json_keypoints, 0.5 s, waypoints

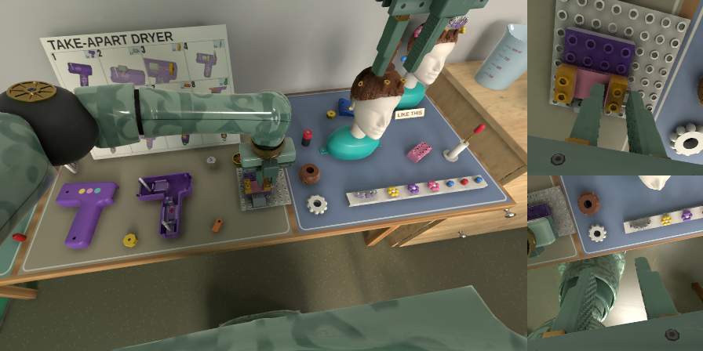R 438 -243 351, 0 0 -100, 2 -100 0, 39. L 455 -63 55, -1 0 -100, 1 -100 0, 23. Base. Head -9 57. Camera 157 -11 546, 53 -8 -84, -15 -99 0
{"right": {"points": [438.4, -242.9, 471.2, 437.4, -214.0, 351.1, 438.6, -272.5, 351.3]}, "left": {"points": [455.6, -63.5, 175.1, 455.1, -84.2, 55.0, 454.7, -41.7, 55.2]}, "base": [0.0, 0.0, 0.000], "head": [-0.150, 1.001]}

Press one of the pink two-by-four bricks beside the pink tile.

{"right": {"points": [445.0, -264.4, 461.2, 444.3, -213.5, 341.2, 445.5, -315.4, 341.2]}, "left": {"points": [451.8, -22.4, 265.1, 451.2, -43.2, 145.0, 450.8, -0.7, 145.2]}, "base": [0.0, -0.1, 0.000], "head": [-0.136, 1.001]}
